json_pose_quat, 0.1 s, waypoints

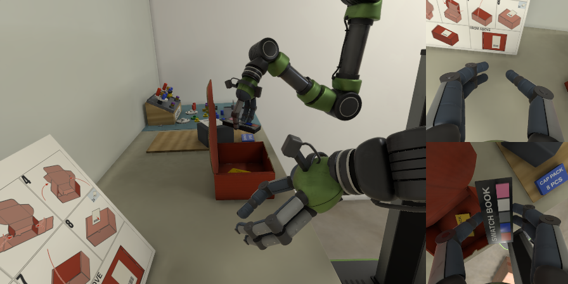R 475 -135 139, 18 -12 -98, -53 -85 0, 46, tips 0 -31 145, 12 32 147, -12 33 146. L 505 392 143, 85 0 -53, 0 -100 0, 30, tips 0 24 145, 12 -23 146, -12 -23 146. Base. Camera 536 726 399, 4 -93 -35, -100 -2 -6
{"right": {"position": [0.475, -0.135, 0.139], "rotation": [0.032, 0.956, -0.275, 0.102], "gripper": 0.046, "thumb": [0.000, -0.031, 0.145], "index": [0.012, 0.032, 0.147], "middle": [-0.012, 0.033, 0.146]}, "left": {"position": [0.505, 0.392, 0.143], "rotation": [0.000, -0.876, -0.001, -0.483], "gripper": 0.030, "thumb": [0.000, 0.024, 0.145], "index": [0.012, -0.023, 0.146], "middle": [-0.012, -0.023, 0.146]}, "base": [0.000, 0.000, 0.000]}

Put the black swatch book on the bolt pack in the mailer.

{"right": {"position": [0.478, -0.023, 0.125], "rotation": [0.032, 0.957, -0.265, 0.116], "gripper": 0.032, "thumb": [0.000, -0.012, 0.139], "index": [0.012, 0.014, 0.143], "middle": [-0.012, 0.019, 0.143]}, "left": {"position": [0.505, 0.393, 0.143], "rotation": [-0.001, -0.876, -0.002, -0.481], "gripper": 0.029, "thumb": [0.000, 0.023, 0.146]}}
